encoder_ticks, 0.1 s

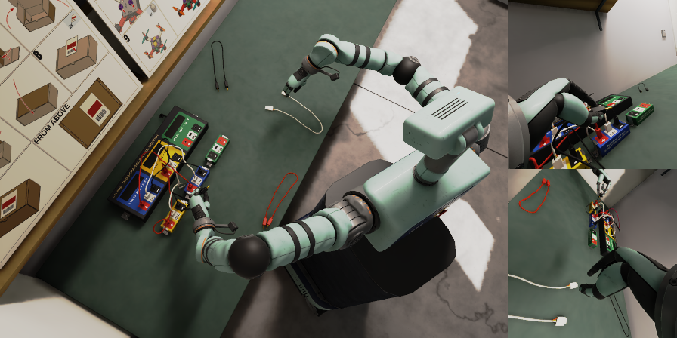R joints 75 28 -50 80 -119 82 123, 522 41 143, 9 0 -100, 0 100 0, 10, tips 12 23 105, 13 56 106, 6 36 62. L joints -9 122 -52 114 68 70 23, 361 482 135, 56 -48 -68, -82 -21 -53, 2, tips 13 -29 104, 14 -49 105, 6 -38 52. Torso joints 261. Base. Camera -11 638 1333, 28 -26 -93, -53 -85 8
2902,2362,1476,2953,695,2987,3445,10,12,23,105,13,56,106,6,36,62,1946,3435,1456,3340,2819,2845,2305,2,13,-29,104,14,-49,105,6,-38,52,261,0,0,2048

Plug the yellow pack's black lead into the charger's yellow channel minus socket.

2902,2362,1476,2953,695,2987,3445,11,12,23,105,13,56,106,5,36,62,1966,3427,1481,3327,2825,2810,2235,0,14,-37,102,15,-41,103,6,-38,52,261,0,0,2048
